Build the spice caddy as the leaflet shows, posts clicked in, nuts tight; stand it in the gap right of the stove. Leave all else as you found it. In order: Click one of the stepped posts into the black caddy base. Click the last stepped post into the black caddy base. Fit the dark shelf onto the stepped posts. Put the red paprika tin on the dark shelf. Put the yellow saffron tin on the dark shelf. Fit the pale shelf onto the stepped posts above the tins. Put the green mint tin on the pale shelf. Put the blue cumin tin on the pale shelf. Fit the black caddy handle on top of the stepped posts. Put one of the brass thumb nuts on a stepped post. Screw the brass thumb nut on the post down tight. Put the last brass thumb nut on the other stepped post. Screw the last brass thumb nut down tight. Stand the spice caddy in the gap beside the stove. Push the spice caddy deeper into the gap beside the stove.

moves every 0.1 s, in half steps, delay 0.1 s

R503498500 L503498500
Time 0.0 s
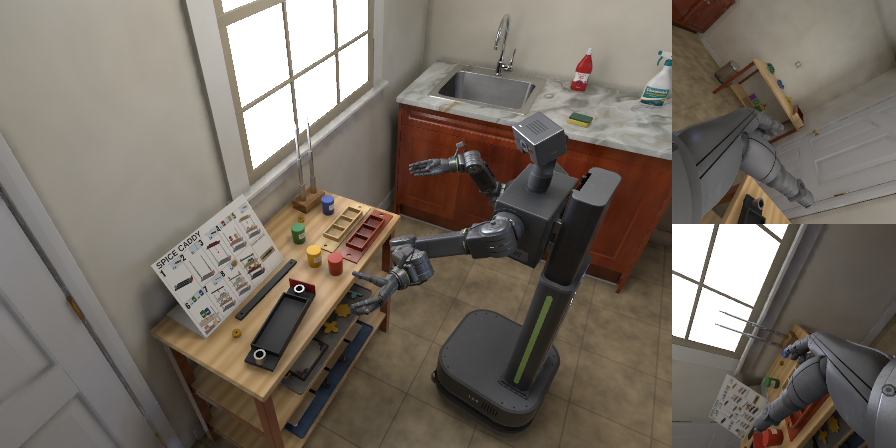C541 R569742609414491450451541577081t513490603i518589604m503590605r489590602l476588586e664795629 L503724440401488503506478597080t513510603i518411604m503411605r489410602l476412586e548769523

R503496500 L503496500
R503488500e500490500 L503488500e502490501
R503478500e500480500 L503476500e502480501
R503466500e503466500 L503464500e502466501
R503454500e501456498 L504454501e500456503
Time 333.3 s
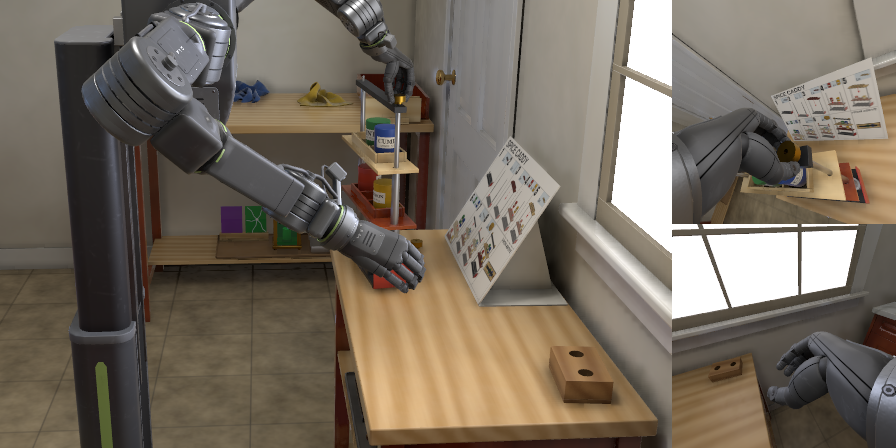C519 R524625560541571558582500442024t513521604i518558606m503558605r489558603l477560591e443552506 L531595721500600501424501436022t513478604i517442606m503444605r490449602l477447592e462528757

Lt500488496m500503499
Lt500488497i500510498
Lt500487497
Lt501485496i500511497
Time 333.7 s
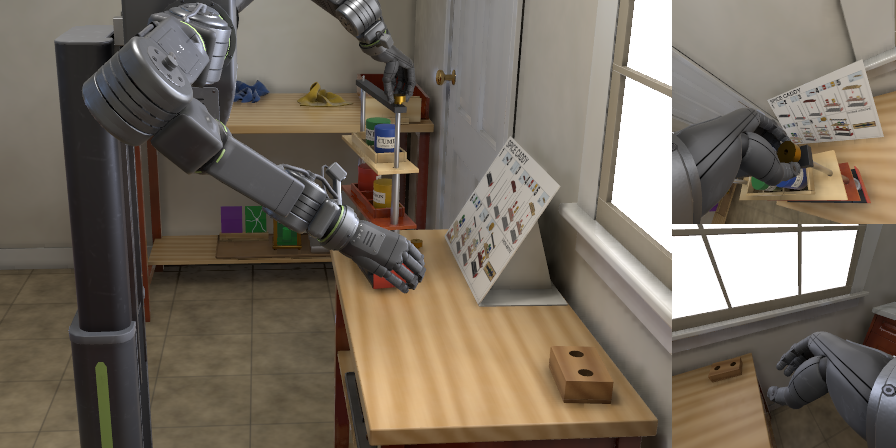C519 R524625560541571558582500442024t513521604i518558606m503558605r489558603l477560591e443552506 L531595721500600501421501439023t513479604i518442606m503444605r490449602l477447592e461529758

hold
Lt501487496
L497500499i499510497
Lt500487497
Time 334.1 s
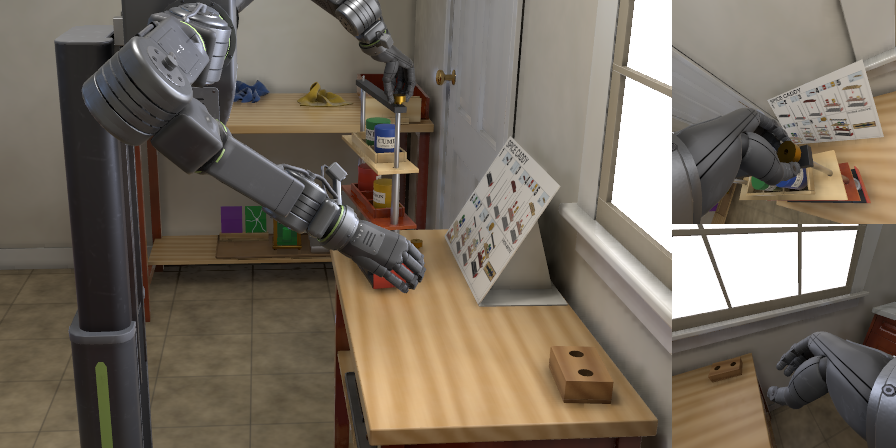C519 R524625560541571558582500442024t513521604i518558606m503558605r489558603l477560591e443552506 L531595721501600501421501439023t513478604i518442605m503444605r490449602l477447592e461529758

Lt501486496i499511497
Lt501485496
Lt501484496
Li499512497m501504499
Lt501487497i499510498m501503500
Lt500495499i500504499m500501500
Lt500501500i501500500m499500500
Lt500501500i500499500m500499500r500499500l500499500
Lt500502500i500499500m500498500r500497500l500497500
Lt500502500i500498500m500497500r500496500l500496500
Lt500505500i500496500m500495500r500494500l500494500
Lt500505500i500495500m500495500r500489500l500489500
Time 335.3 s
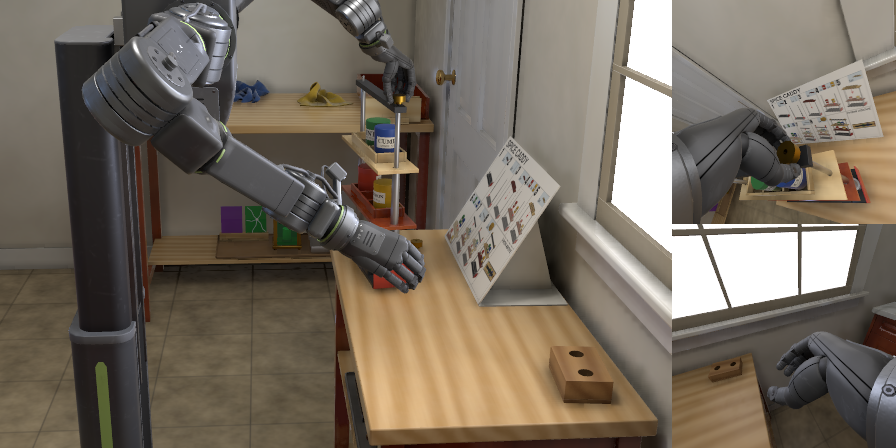C519 R524625559541571558582500442024t513521604i518558606m503558605r489558603l477560591e443552506 L531595720500600501421501439028t512481604i518439606m503441605r490446602l477444592e461529758

Li500497500
hold
hold
L498498501498492501500
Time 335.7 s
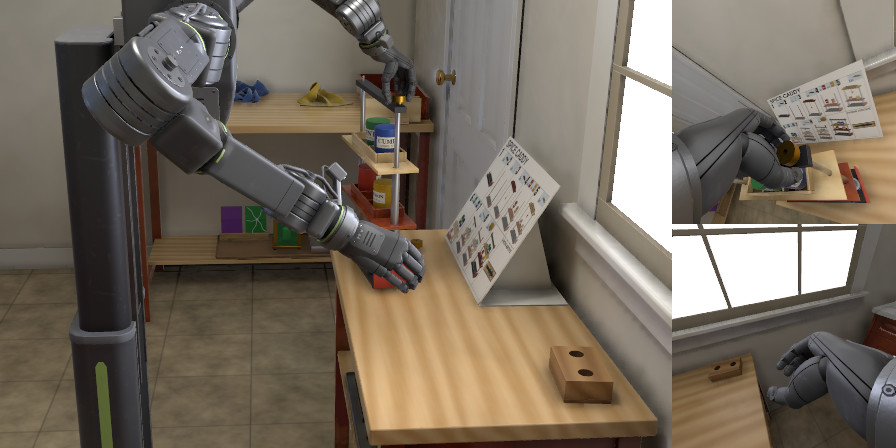C519 R524625559541571558582500442024t513521604i518558606m503558605r489558603l477560591e443552506 L531595720500600501421501439037t512485604i518435606m503436606r490436602l477434592e461529758

L498498501500480500500
L498498501500480500500
hold
hold
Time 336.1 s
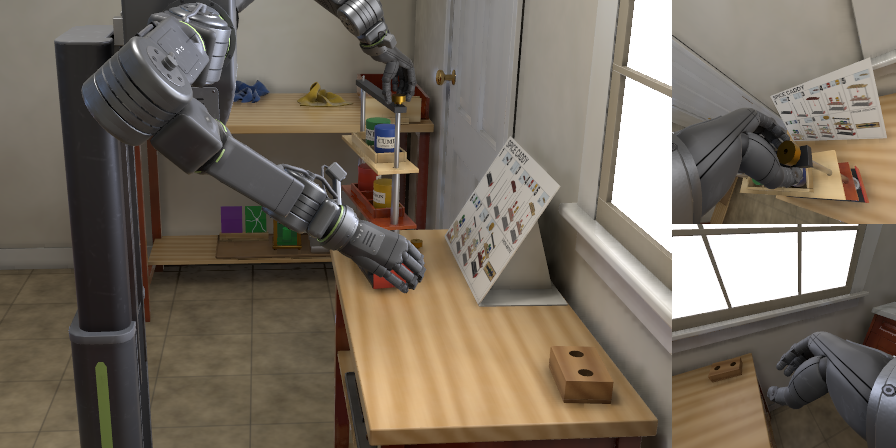C519 R524625559541571558582500442024t513521604i518558606m503558605r489558603l477560591e443552506 L531595720500600500426500433037t512485604i518435606m503436606r490436602l477434592e463528757

L498500501
hold
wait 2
Lt500498500i500503500m501502500r500502500l500502500
Lt500494500i500507500m501506500r500505500l500505500
